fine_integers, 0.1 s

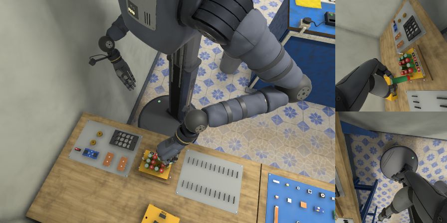R 174 -112 71, 9 92 -37, -8 -36 -93, 96, tips 15 -12 123, 21 106 124, 4 106 125, -13 107 122, -28 104 102. L 329 308 151, 24 39 -89, -76 64 8, 6, tips 16 -32 124, 15 -61 126, 7 -45 62, -10 -43 56, -22 -42 51. Base. Camera 424 392 847, -31 -30 -90, -68 73 -1
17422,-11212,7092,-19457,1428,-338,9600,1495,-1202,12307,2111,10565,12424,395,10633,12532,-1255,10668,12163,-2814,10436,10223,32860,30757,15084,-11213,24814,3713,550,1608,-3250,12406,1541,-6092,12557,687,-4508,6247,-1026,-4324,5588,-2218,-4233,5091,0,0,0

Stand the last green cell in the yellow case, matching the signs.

17454,-11238,7084,-19447,1429,-336,9600,1492,-1200,12307,2112,10562,12425,393,10631,12533,-1256,10666,12164,-2815,10434,10224,34936,27919,14776,-11203,22131,4519,0,1700,-4162,12147,1690,-5045,12209,681,-4480,6315,-1071,-4281,5523,-2164,-4186,5088,5,5,1
